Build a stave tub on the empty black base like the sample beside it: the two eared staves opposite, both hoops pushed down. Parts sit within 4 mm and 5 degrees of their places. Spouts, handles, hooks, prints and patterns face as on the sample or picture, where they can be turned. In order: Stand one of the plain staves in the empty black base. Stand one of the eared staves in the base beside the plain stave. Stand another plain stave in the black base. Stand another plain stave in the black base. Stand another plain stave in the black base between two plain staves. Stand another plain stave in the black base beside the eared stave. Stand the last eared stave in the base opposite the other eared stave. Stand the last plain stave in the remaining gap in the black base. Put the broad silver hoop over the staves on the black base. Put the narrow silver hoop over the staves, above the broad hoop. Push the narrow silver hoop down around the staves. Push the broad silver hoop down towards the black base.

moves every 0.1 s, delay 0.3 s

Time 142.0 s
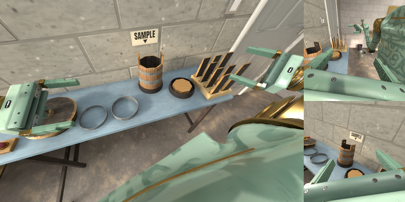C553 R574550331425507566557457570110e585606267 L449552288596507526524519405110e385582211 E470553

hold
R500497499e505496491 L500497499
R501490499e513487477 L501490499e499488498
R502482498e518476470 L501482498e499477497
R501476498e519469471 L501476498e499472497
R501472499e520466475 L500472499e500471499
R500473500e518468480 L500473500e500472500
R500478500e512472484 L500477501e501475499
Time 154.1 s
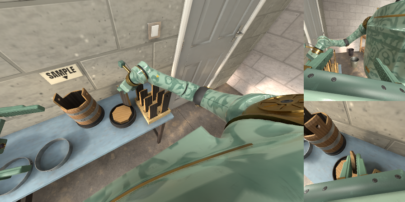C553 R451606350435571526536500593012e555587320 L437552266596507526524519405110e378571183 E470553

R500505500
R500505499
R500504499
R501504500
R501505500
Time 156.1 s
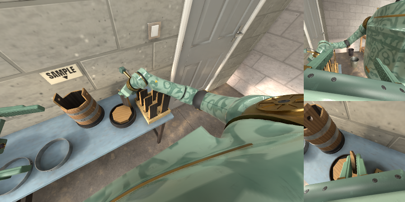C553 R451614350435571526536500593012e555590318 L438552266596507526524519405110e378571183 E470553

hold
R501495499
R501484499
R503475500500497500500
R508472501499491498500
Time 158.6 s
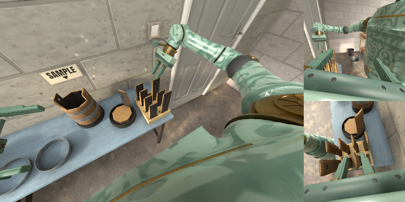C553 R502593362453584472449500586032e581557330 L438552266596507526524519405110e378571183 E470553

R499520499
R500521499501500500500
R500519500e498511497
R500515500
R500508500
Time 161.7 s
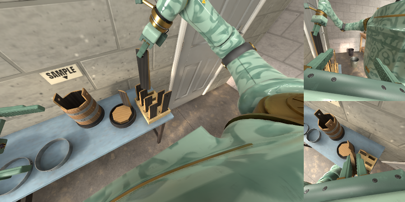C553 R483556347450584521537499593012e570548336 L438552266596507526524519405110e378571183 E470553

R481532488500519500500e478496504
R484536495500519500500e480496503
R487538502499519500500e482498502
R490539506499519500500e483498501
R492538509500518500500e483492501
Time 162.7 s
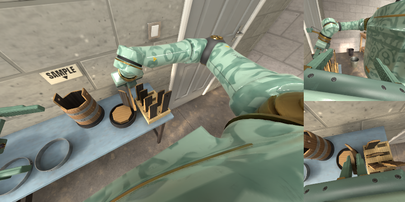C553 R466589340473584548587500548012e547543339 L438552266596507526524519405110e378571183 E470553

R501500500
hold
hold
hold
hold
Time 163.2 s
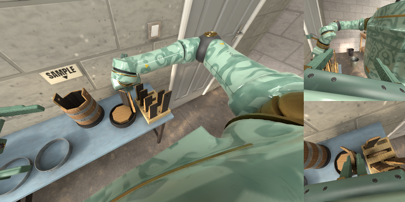C553 R465594342478584549592500540012e545542339 L438552266596507526524519405110e378571183 E470553

R498499499
R496500499501500500500e494493500
R495500499e493491500
R495500499e491493499
R495501499e492495499
R496502499e493496499
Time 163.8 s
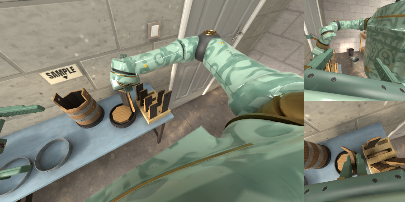C553 R464595342478584550591500540012e543541339 L438552266596507526524519405110e378571183 E470553

R498504499e494497499
R499505499e495497499
R500504500500500500500e498496500
R500504500e498496500
R500505500e499498500
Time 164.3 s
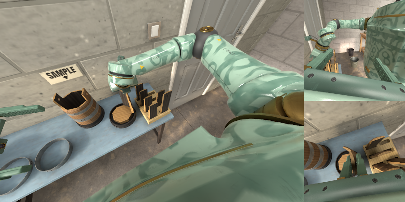C553 R462597342478584550592500540012e540539339 L438552266596507526524519405110e379571183 E470553

R500505499e499498500
R500505499e499497500
R500504499e496497499
R500504500e496497499
R500505500e499498500
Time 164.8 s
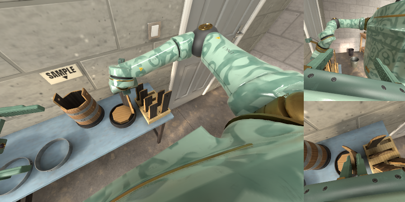C553 R462600342478584550591500540012e539537339 L438552266596507526524519405110e378571183 E470553

R500505500e499498500
R500505499e496497499
R500505499e496496499
R500504500e496497499
R501503500
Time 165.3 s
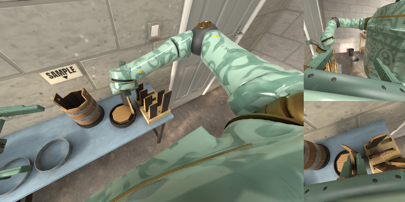C553 R462603342478584550591500540012e538535339 L438552266596507526524519405110e378571183 E470553

R500499500
hold
hold
hold
hold
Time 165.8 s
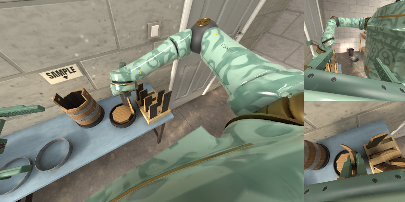C553 R462603342478584550591499540012e537534338 L438552266596507526524518405110e379571183 E470553

hold
R501500500500500500520
hold
hold
hold
R500497500
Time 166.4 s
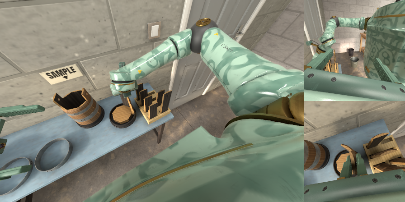C553 R462603342478584550591499540026e537534339 L438552266596507526524519405110e378571183 E470553

R500488499
R501480499500502500500
R504479499499508500500
R508482498499514500500
R513486496499517499500
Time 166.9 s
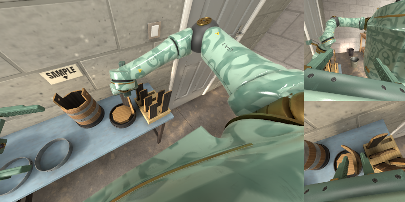C553 R462600342478584550592500540032e538531339 L438552266596507526524519405110e378571183 E470553

R516489495498518499500
R518492494498518500500e498487498
R520494495498518500500e498484497
R521496494498518499500e499489498
R521499493498518499500e501499500
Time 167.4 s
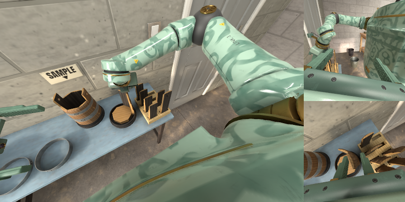C553 R468592340493585552599500514032e536525338 L438552266596507526524519405110e379571183 E470553

R520502493499518500500e502503501
R520504494499518500500e502504501
R520506494498518500500e502506501
R519508493498518500500e502506501
R518509493498518501500
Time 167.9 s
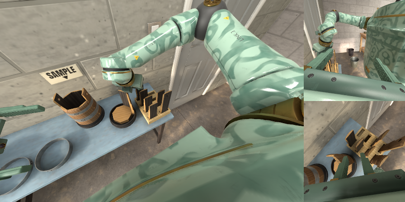C553 R479591337510587549598500480032e537523337 L437552266596507526524519405110e379572183 E470553

R517510494499518501500
R517511494499518500500
R516510494498518501500
R516510493498518501500
R517511493499518501500
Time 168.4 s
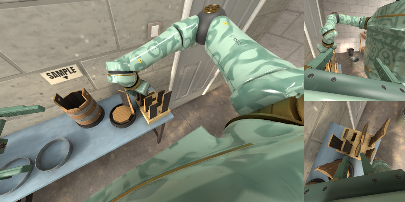C553 R488596334524588540586500449032e539528339 L437552266596507526524519405110e378572183 E470553

R516511493499518501500
R516510493499517501500
R515509494499516501500
R513508495499514501500
R507504497500508501500
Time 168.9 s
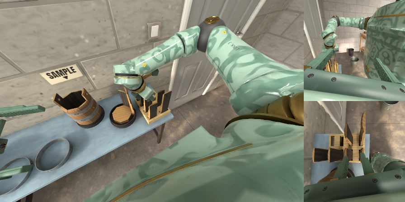C553 R497602331534590528564500423032e544535340 L437552266596507526524519405110e378572183 E470553

hold
R500500499500500500500
hold
R500502500
R499508499
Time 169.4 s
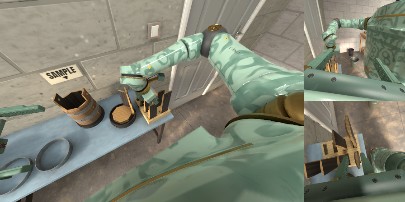C553 R501605329536591522550501414032e547538340 L437552266596507526524519405110e379572183 E470553

R499515498500499500500
R499519498
R499520499
R500519500
R500514500
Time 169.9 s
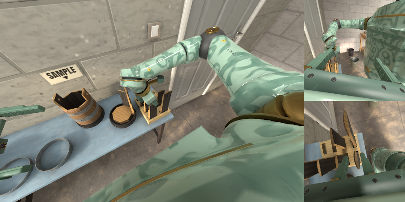C553 R501610328537590522551500414032e546542339 L437552266596507526524519405110e379572183 E470553

R500507500e499501500
hold
hold
R500499499500500501477
hold
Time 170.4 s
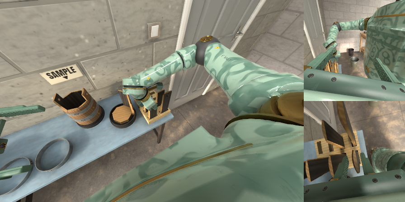C553 R501617328536590522551500414032e545545339 L437552266596507526524519405110e378571183 E470553

R501500500500500500500
hold
R500496500
R500487500500500500497
R500479499500499500497
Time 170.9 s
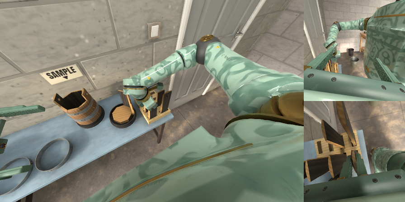C553 R501617328536591522551501414012e546545339 L437552266596507526524519405110e379572183 E470553

R500477499500497500497
R500480500500494500497
R498486500500489500497
R495490499500484500497
R493492498500481499497
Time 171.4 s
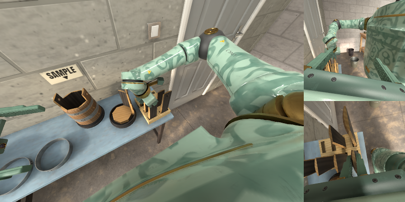C553 R501608328535591523555501417012e547538340 L437552266596507526524519405110e379572183 E470553

R491494497500481499497
R490495497500481500497
R491496497500481500497
R491496496500481500497
R490496496500481500497
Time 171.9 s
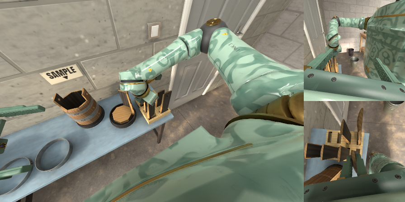C553 R497604327526591533579500439012e545533340 L437552266596507526524519405110e379572183 E470553

R489497496500482500497
R489497496500482500497
R490497496500481500497
R490498496500481501497
R489498495500481501500
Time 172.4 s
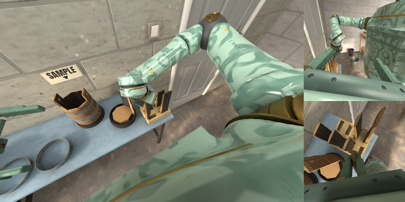C553 R491603325513591540596500470012e542530339 L437552266596507526524519405110e379572183 E470553

R489498496500482500500
R489498496500482500500
R489498496500481500497
R489498496500481500500
R489498496500482500500
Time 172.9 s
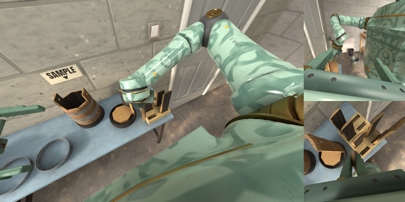C553 R485602323497591542600500506012e542528339 L437552266596507526524519405110e379571183 E470553

R489499496500481500500
R489500496500481500500
R489500496499482500500
R488499496499481500500
R488500496500481500500
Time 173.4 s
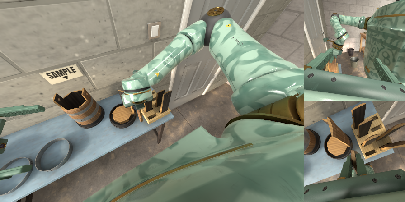C553 R479601321483591539592500540012e544528339 L437552266596507526524519405110e379571183 E470553

R489500497500482500500e503498500
R489501497500482500497e505498501
R489501497500481501500e505500500
R489501498500481501500
R489501498500481500500
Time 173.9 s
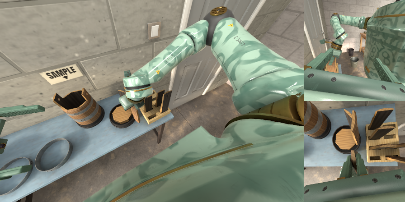C553 R473601319471591530572500569012e545527339 L438552266596507526524519405110e379571183 E470553

R489502498500481500500
R489502498500481500497
R489502497500481500497
R490502498500482500500
R490502498499482500497
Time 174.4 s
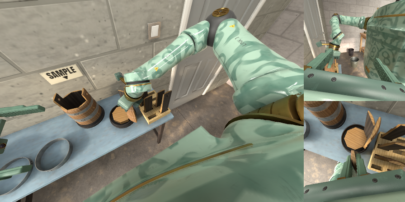C553 R466603318462591518543500590012e547528339 L437552266596507526524519405110e379571183 E470553

R490502498499481500497
R490502498500481501500e495497499
R490502498500481501500
R491502498500481500500
R491502498500481500500
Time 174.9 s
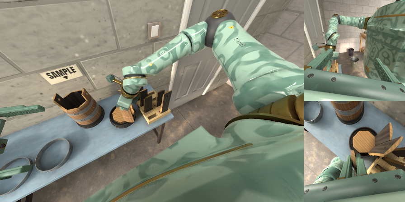C553 R461604317458591504510500600012e546528339 L437552266596507526524519405110e378571183 E470553

R491502498500481500500
R491502498500481500497
R491503498500481500500
R492502498500484501497
R496501498500491501497
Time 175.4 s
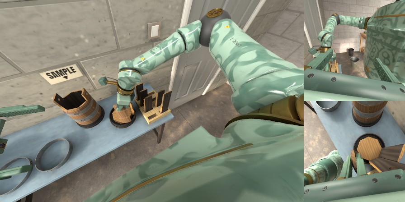C553 R455606316460591489475500597012e542529339 L437552266596507526524519405110e378571183 E470553

R499500499500497500497
R501499500500499500497
R501499500500500500497
hold
hold
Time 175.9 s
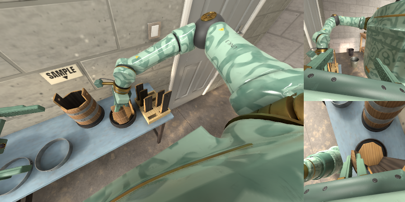C553 R453607316461591483460500592012e540530339 L437552266596507526524519405110e378571183 E470553

R500500500
R499502501
R498503501
R499504501501500500500
R499504500
R500504500500500500497
